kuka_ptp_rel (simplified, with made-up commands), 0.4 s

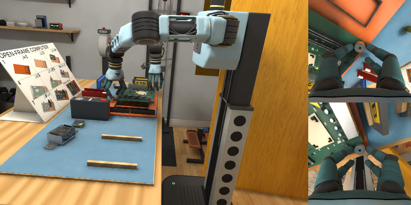R joints 90 50 -114 134 -102 71 16, 298 -135 56, -8 3 -100, -35 -94 0, 28, tips 19 -22 131, 19 22 131, -19 21 131, -19 -21 131. L joints 91 19 -110 84 92 -65 -84, 500 39 55, 5 -7 -100, 85 53 0, 28, tips 19 22 131, 19 -22 131, -19 -21 131, -19 21 131. Torso joints 746. Base. Camera 289 1030 396, 1 -94 -35, -100 -4 6

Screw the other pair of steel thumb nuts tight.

R: PTP_REL {A1 3.98, A2 -1.69, A3 -3.91, A4 0.04, A5 -0.23, A6 1.28, A7 -46.42}
R: GRIP(20.4)
R: SET_thumb({thumb_x 0.0, thumb_y 3.4, thumb_z 0.1})
R: SET_index({index_x 0.0, index_y -4.1, index_z 0.1})
R: SET_middle({middle_x 0.0, middle_y -3.8, middle_z -0.2})
R: SET_ring({ring_x 0.0, ring_y 3.7, ring_z -0.2})
L: PTP_REL {A1 1.42, A2 -0.65, A3 -1.85, A4 0.16, A5 -1.82, A6 -1.58, A7 49.73}
L: GRIP(18.5)
L: SET_thumb({thumb_x 0.0, thumb_y -3.3, thumb_z 0.0})
L: SET_index({index_x 0.0, index_y 6.1, index_z 0.1})
L: SET_middle({middle_x 0.0, middle_y 4.9, middle_z 0.1})
L: SET_ring({ring_x 0.0, ring_y -4.9, ring_z 0.1})
